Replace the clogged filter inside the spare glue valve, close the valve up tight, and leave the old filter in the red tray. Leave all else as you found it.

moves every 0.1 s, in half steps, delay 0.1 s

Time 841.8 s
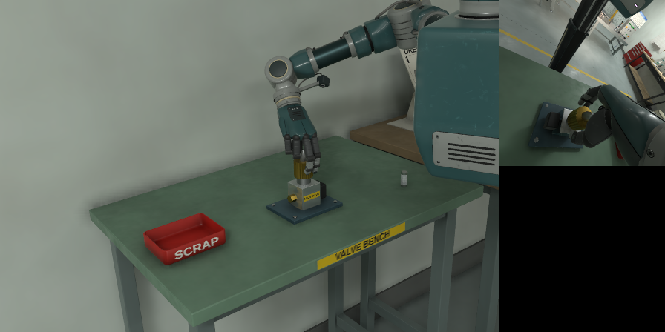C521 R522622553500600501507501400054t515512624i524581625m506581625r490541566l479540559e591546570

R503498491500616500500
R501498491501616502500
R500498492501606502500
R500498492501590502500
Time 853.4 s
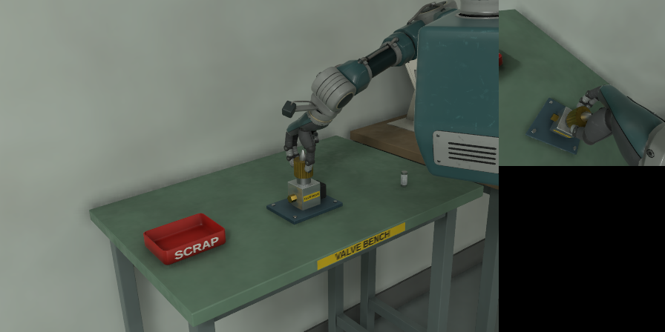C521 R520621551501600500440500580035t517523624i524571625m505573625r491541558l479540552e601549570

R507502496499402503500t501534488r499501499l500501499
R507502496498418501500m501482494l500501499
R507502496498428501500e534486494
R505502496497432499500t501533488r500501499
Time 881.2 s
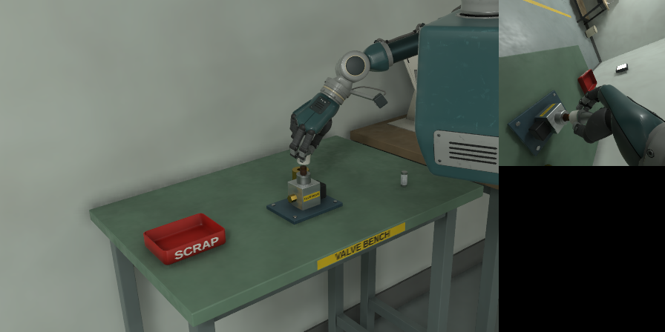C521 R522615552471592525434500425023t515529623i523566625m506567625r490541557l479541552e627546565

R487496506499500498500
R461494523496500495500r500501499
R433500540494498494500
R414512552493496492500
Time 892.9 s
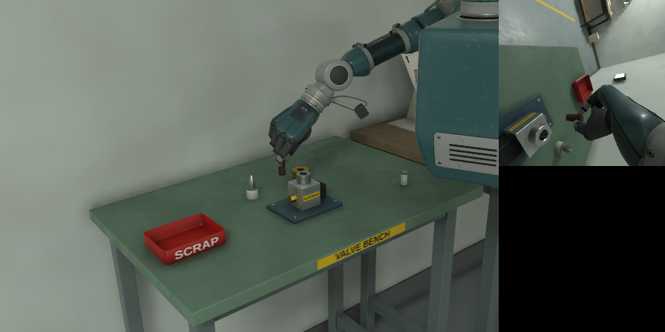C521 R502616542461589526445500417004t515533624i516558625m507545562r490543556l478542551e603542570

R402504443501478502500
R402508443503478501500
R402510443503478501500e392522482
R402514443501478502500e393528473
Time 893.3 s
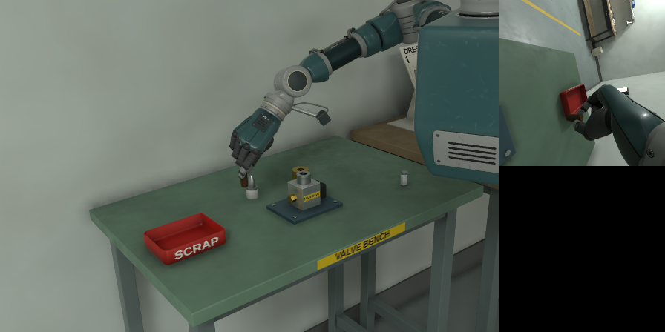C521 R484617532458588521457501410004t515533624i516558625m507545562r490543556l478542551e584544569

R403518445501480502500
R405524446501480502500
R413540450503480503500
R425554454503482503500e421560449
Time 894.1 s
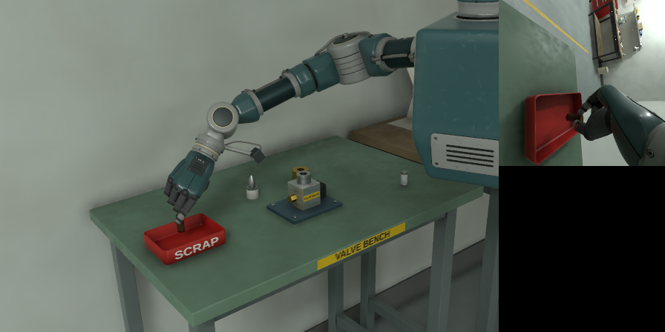C521 R452636514453588512480502402004t515533624i516558625m507545562r490543556l478542551e550564553

R501518497
R501512496
hold
hold
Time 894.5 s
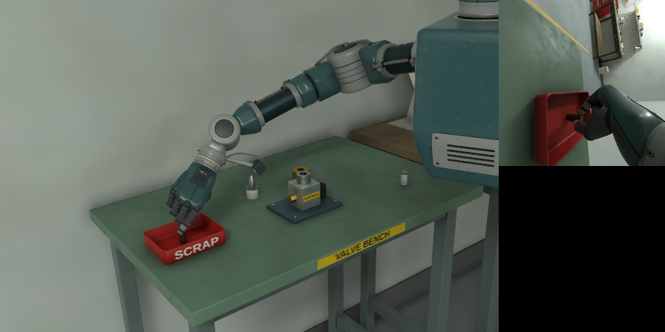C521 R452640514453587512480502402004t515533624i516558625m507545562r490543556l478542551e550566552

hold
hold
Rt501508498i501492498
Rt500503499i500497499
Rt500499500i500501500
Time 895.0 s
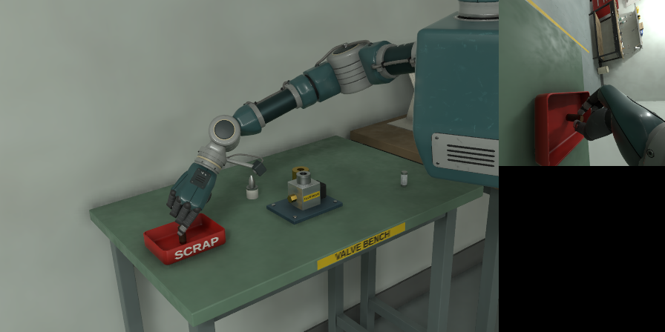C521 R452640514453587512480502402004t515533624i516558626m507545562r490543556l478542551e550566552

Rt500498500
Rt500498500i500501500
Rt500498500i500502500
Rt500496500i499506500m500500502r500499501l500499501
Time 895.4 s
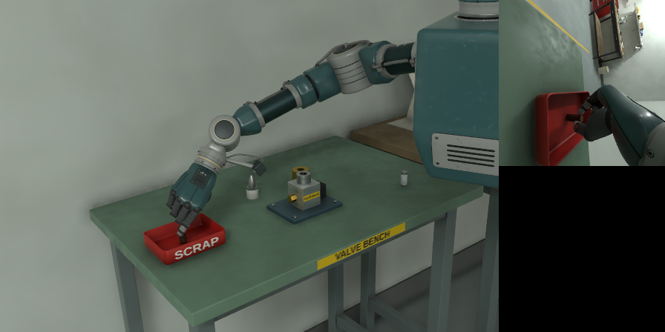C521 R452640514453587512480502402007t515530624i516560626m507545562r490543556l478542551e550566552

Rt500497500r500499502
Rt500499500m500499507r500498506l501498505
Rm500497506r500499504l501499504
R501496497t500499500i500502499m500499507l501499506
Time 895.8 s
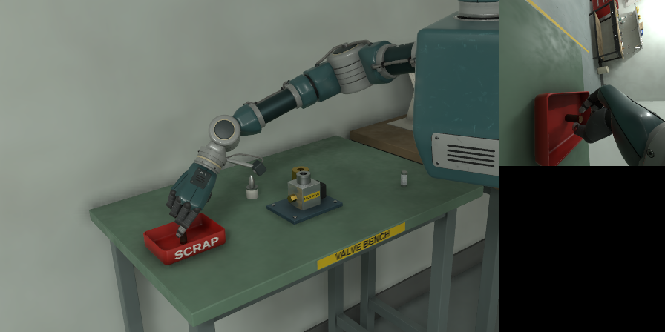C521 R452640514453587512480502402013t515527624i515566626m507544566r490541558l478541553e550566552

R501474497t500497500i500503499m499500505r500500502
R508450500t500498500i500502500l500499504
R535438512499506498500t500498500i500502500r500500502l500500502e533450532
R567442527497514497500m500500501r500500502l500500501e563440547
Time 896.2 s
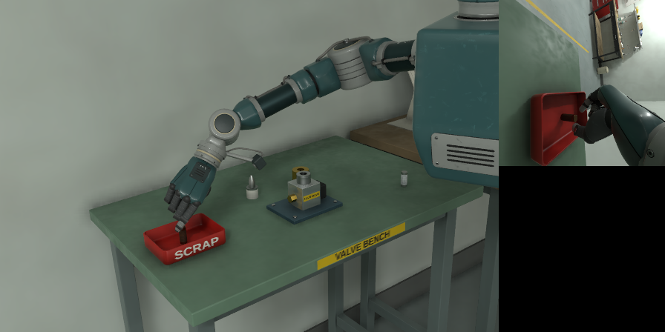C521 R453633514453587512479502402016t515525624i515569625m506543573r490541563l478539559e553560556

R590452539497518497500r500500502e583444551
R599468540497520497500t500499500r500500502e590450545
R599478540499522496500r500500502e591458536
R599482540499522496500e596466531
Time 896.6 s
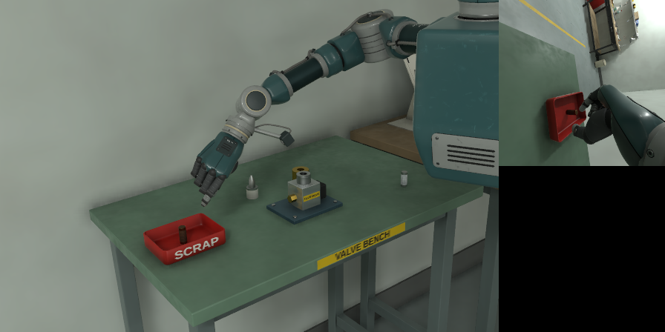C521 R470625522456588515468500405017t515525624i515570625m506543574r490541565l478539559e567550564

R601486542499520496500
R601488542499520496500t500499500i500501500
R601490542499522496500e610482509
R601492542499522496500e614486502
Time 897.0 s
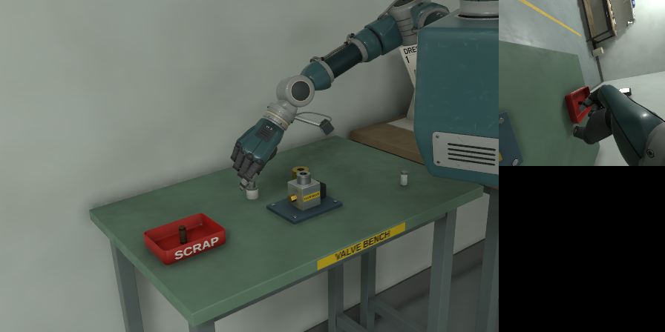C521 R491621532460589521454500411017t515524624i515570625m506543574r490541566l478539559e589544569

R601494542499522496500
R601496542499522498500
R601500540499520498500
R601500540499520498500
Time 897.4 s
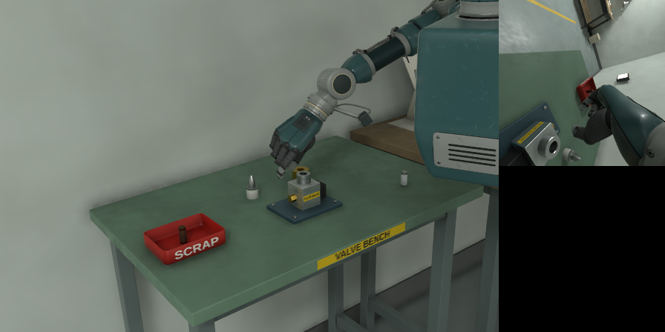C521 R516620543466590527438500421018t515523624i515570625m506543574r490541566l478539559e622544566

R601500542499522498500
R601502542501522497500
R601504542502522499500
R599506542502522499500
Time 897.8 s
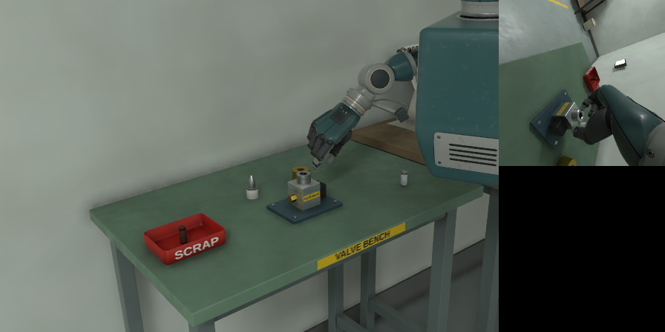C521 R538620553471590532427500432018t515523624i515570625m506543574r490541566l478539559e647550554

R601508542500522500500
R599510540500520500500
R599514542503520501500
R599516542503522501500e562514416
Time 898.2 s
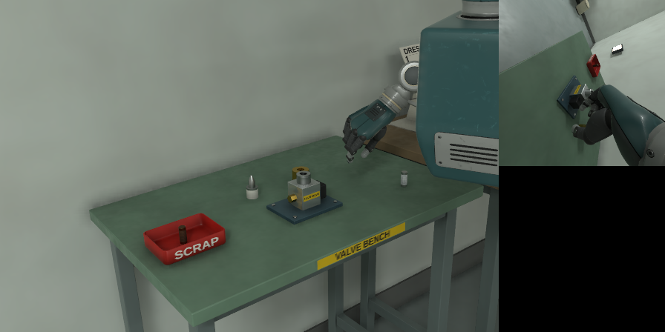C521 R557622561475590536418500443018t515523624i515570625m506543574r490541566l478539559e662552541

R597522543503522501500e552520419
R592528540503520501500
R577536532503516501500
R556536524502512499500
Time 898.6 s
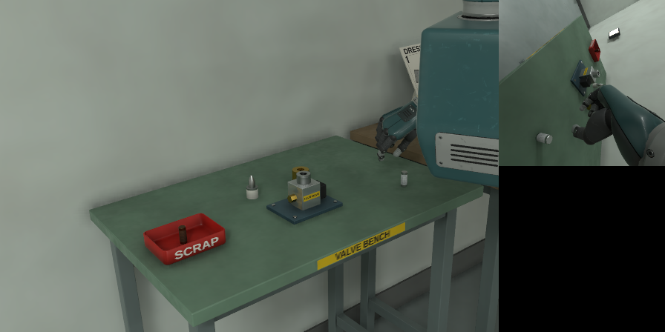C521 R578627571480589541410500456018t515523624i515570625m506543574r490541566l478539559e673555524

R529530514502508499500
R510522505
R500512500
R497506499
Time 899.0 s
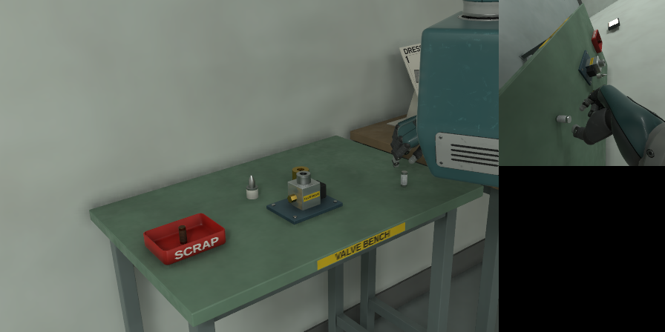C521 R586633575482588543408500462018t515523624i515570625m506543574r490541566l478539559e675557519

hold
hold
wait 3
R499500498
R499502498
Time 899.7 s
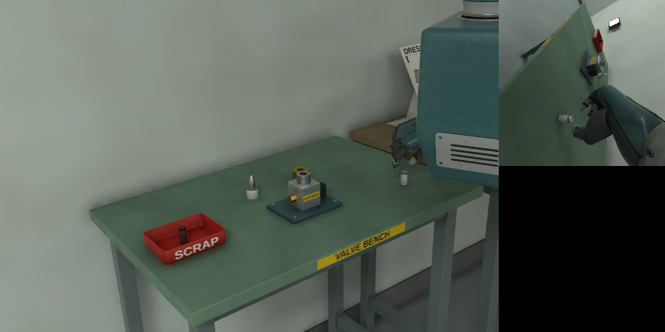C521 R586634575482588543408500462018t515523624i515570625m506543574r490541566l478539559e675557520

R503518501
R505532503t500502500i499499500
R504532501i500499500
R502522499t501506499i501495499m500500499r500500498l501500499
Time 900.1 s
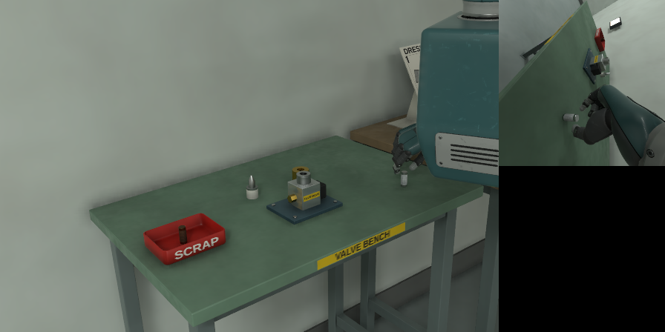C521 R588639575482589543408500462017t515525624i515570625m506543574r490541566l478539559e674560520

R499510498t500499500i500500501m500501500r500499500l501500500
Rt500502500i500497500r500500499
R497500499t500499501i500500501m500500501r500500501
Rt500502500i500497499
Rt500507499i500493498m500500498r500500498l500500498
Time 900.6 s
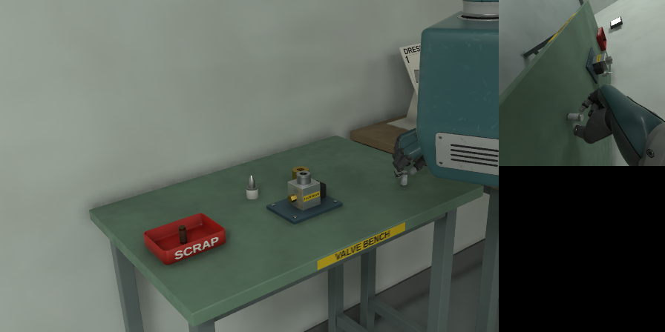C521 R588641575482589543408500462014t515527624i516568626m506543574r490540566l479539559e674560521

Rt500504500i500495500m500500501r500500501l500499500
Ri500498501m500500501r500500501l500500501
Rt500501501i500499501
Rt500503500i500496500
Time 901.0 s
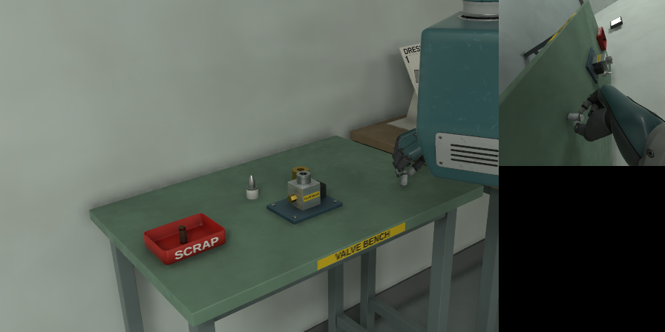C521 R588641575482589543408500462007t515531624i516563625m506543574r490540566l479539559e674560521

Rt500504500i500495500
Rt500505500i500495500
Rt500502499i500497499
Rt501506498i501493497m500500498r500500498l500500498
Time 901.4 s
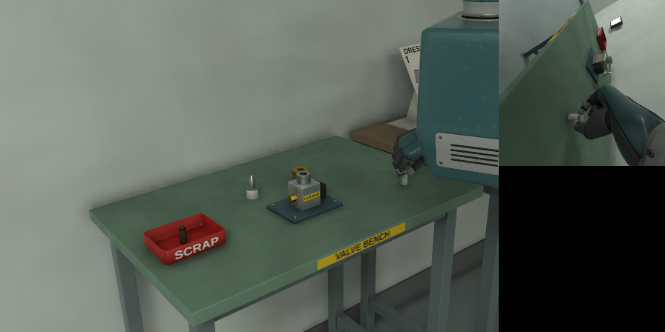C521 R588641575482588543408500462004t515533625i515561626m506543574r490540566l479539560e674560521

Rt501510496i502489496m500500497r500500497
Rt501512496m500500497r500500497l501500497
Rm500500497r500500497
Rt501511497m500500497r500500497l501501497
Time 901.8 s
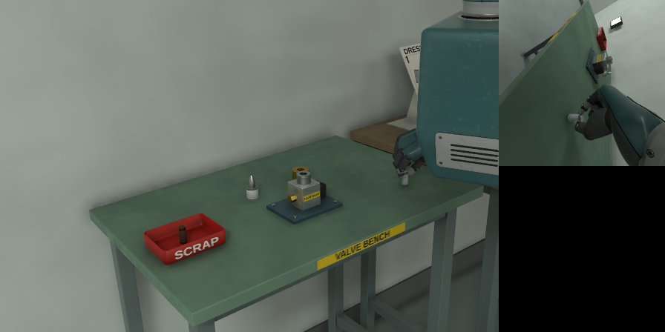C521 R588641575482589543408500462003t515534624i516559625m506544572r490540564l479539558e674560521

Rm500500497r500500497
Rm500500497r500500497l500500498
Rm500500497r500500497l500500498
hold
Rm500500497r500501498l500501498
R497498499
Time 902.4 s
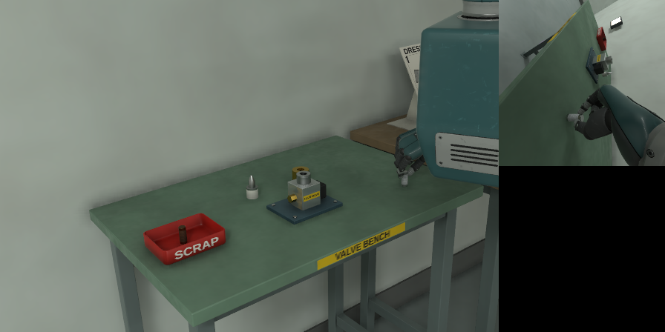C521 R588641575482589543408500462003t515534624i516559625m506544567r490540559l479540553e674560521

R496498499
Rm500501498r499501499l500501499
R497500499
hold
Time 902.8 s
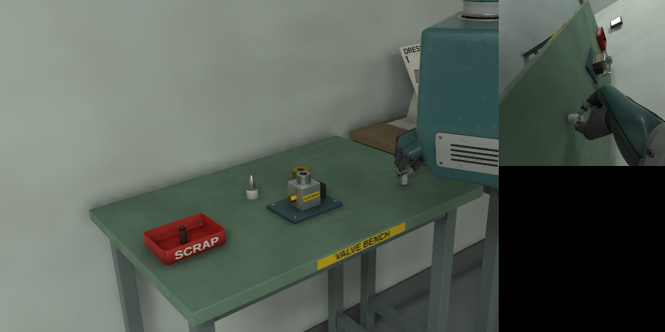C521 R587641575482589543408500462003t515534624i516559625m507544564r490541557l478541552e674560521

Rr500501499
R499486498
R499466498
R487442493499498498500
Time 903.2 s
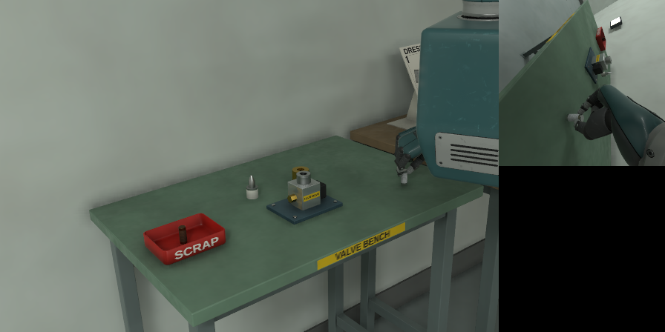C521 R587638575482588543408500462003t515534624i516559625m507545563r490542556l478542551e674559520

R467424487498494501500e501480504
R443424478498488501500e492482521
R422438472500484500500e478484545
R408456468500482500500e469488560
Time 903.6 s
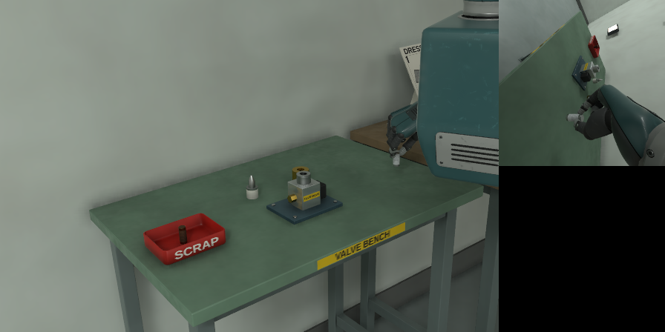C521 R577623571479589541411500455003t515534624i516559625m507545563r490542556l478542551e673554525

R403468465498482501500
R401474464498480501500
R398480463501480502500
R398484461501480502500
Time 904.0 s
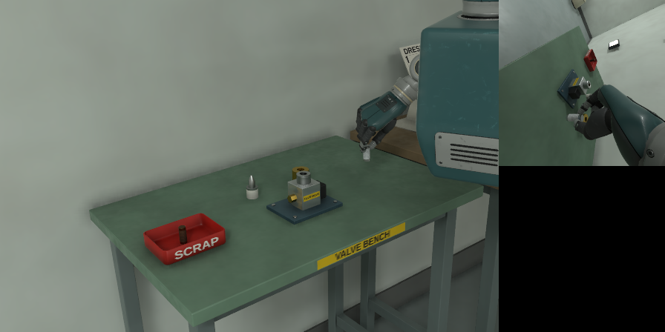C521 R558618565474589537417499444003t515534624i516559625m507545563r490542556l478542551e665552537

R398488461501480502500
R398492463501480504500
R398494463501480504500
R409496466501482504500
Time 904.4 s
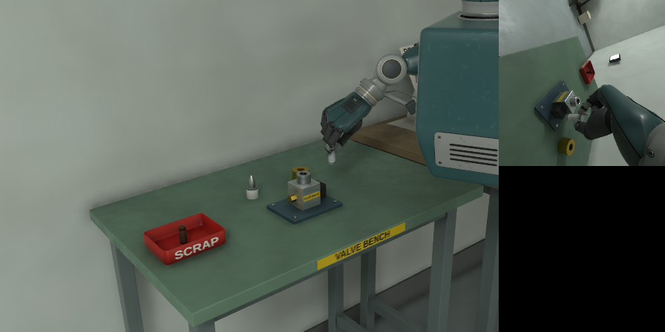C521 R536616557467588533426498432003t515534624i516559625m507545563r490542556l478542551e648549553

R428500470503484503500t502511497r500501499
R451502478503490501500
R474502485501494502500
R489502491
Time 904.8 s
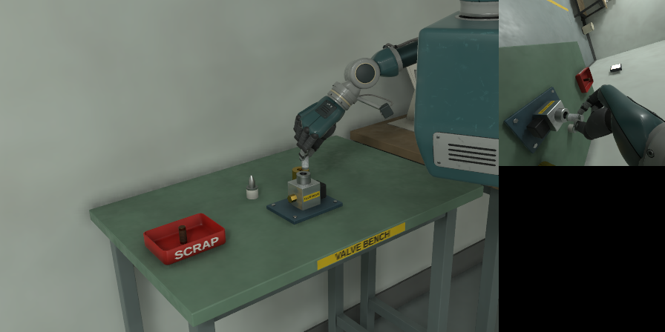C521 R522616552463588530433498425003t515534624i516559625m507545563r490543556l478542551e632547563

R496502495
R499502496
hold
hold
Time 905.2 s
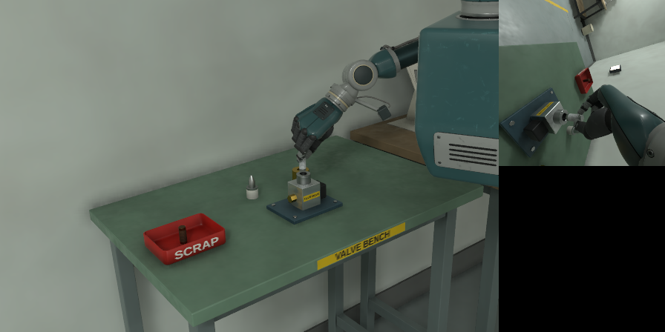C521 R521617552462588530434497425003t515534624i516560625m507545563r490543556l478542551e630547564

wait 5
R503498495
hold
hold
R501500496
hold
hold
R501504496501500497500
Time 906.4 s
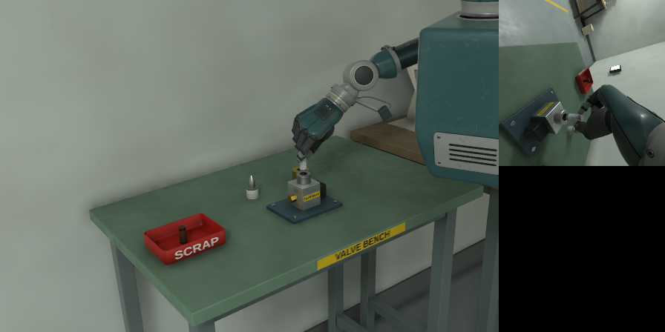C521 R521617552462587530434497425003t515534624i516560625m507545563r490543556l478542551e630547564

R499510496
R499518496501502497500
R501520496
R503520495
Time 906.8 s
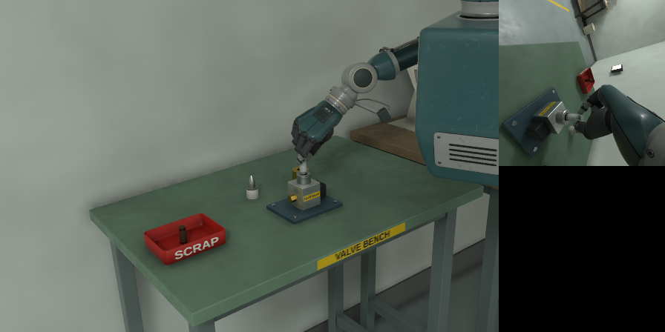C521 R521619552463588531434498425003t515534624i516559625m507545563r490543556l478542551e629547564

R501520496e493498504
R499516496e491496505
R499512496
hold
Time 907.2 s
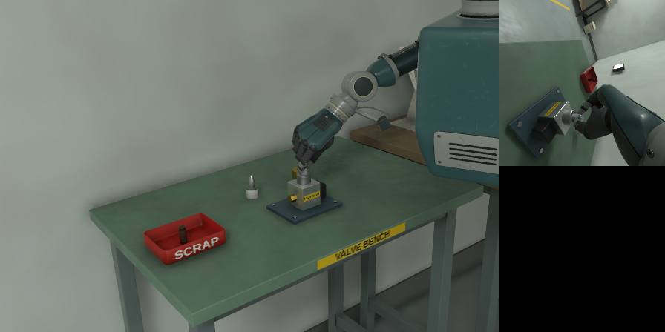C521 R521623552464588531433499425003t515534624i516560625m507545563r490543556l478542551e627547565

hold
hold
hold
Rt502509497i501492497
Rt501497501i500506502m500496509r500500501
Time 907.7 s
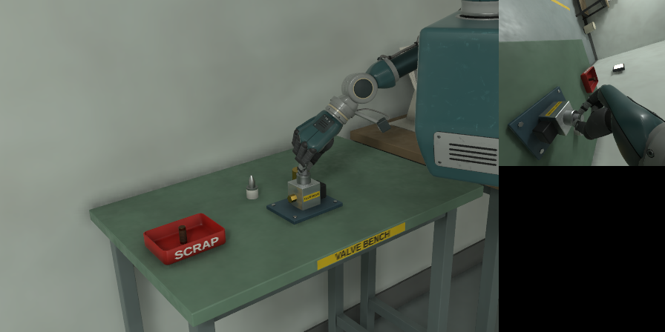C521 R521624552464588531433499425003t515534624i516560625m507545563r490543556l478542551e627547565

Rt500481503i503526503m498505538r500498502l500500501
Rt499464502i505534502m498538558r500498506l500500503
Rt499460498i505528499m497558548r500498508l501497504
Rt500473496i505521496m501549522l501498506
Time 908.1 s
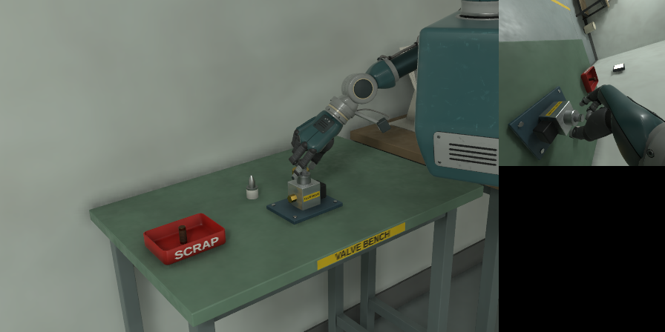C521 R521624552464588531433499425068t515501626i520593628m503576622r490541561l478541554e627547565

Rt500486496i504513496m503525503r500500504l500499503
Rm502514500r500500502l500500502
Rt500498499i501506498l500500502
Rt500502501i500502500m501502500r500500501
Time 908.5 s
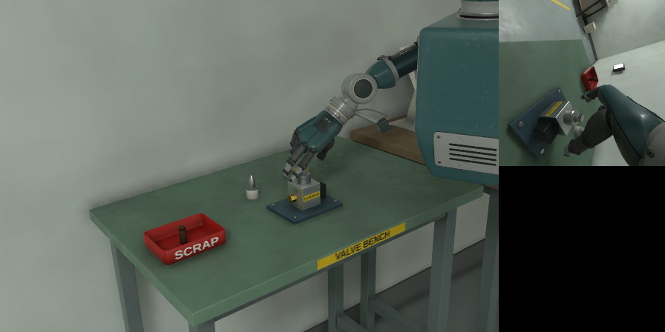C521 R521624552464588531433499425096t515488623i524602626m506605626r490540566l478539558e627547565

R499482498m500498500
R494460500t500505502m500499500
R467462517499498498500i500499500
R436480537496496495500t500507502i500497501m500498500r500500499
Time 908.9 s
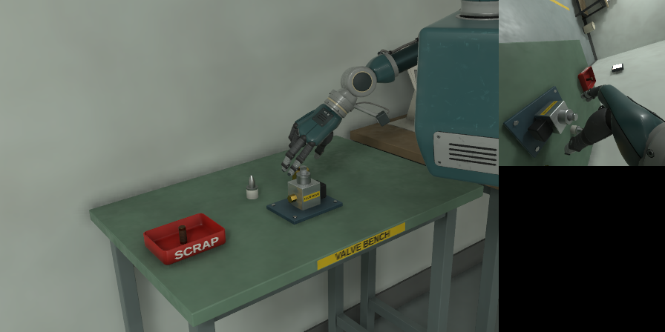C521 R520619553464588531433499425096t515491624i523603625m506604626r490540566l478539559e628547564

R414498552496496493500t500503500i500496500m500497500r500499500
R409508556495496491500t500503500i500495500m500496500r500499500e400500521
R412518553496496493500t500501499m500495500r500500501e395508514
R419528549496496495500t500502500i500496500m500495500r500501500e397520507
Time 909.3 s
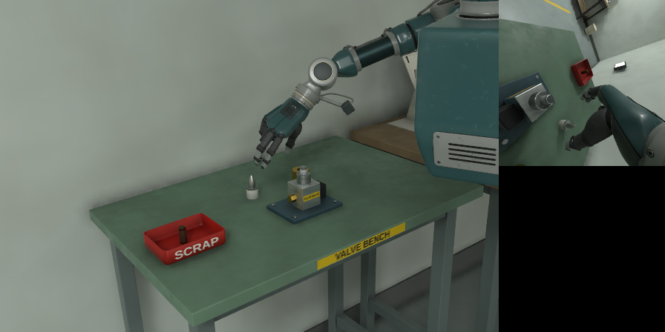C521 R502620564468591526436500423087t515497625i523597626m506601625r490540566l478539559e610546569

R438534536497498497500t500503500i500496500m500495500e423526501
R463538522499498498500t500504500i500496500m500495500
R486530509i500496500m500495500
R498518501t500503500i500496500m500495500
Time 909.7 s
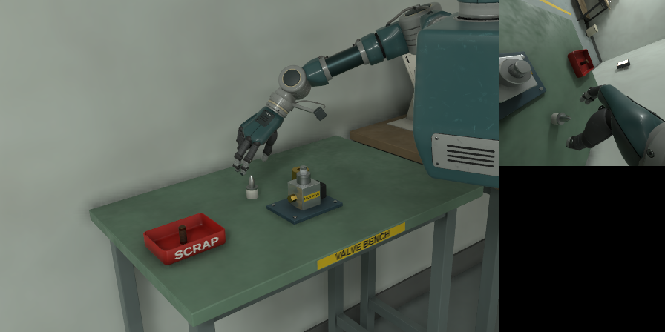C521 R491629571470592524437500422076t515501625i523592626m506593625r490540566l478539559e593551570

R499508498t500503500i500496500m500495500
Rt500503500i500496500m500495500
Rt500503500
Rt500503500i500497500m500497500
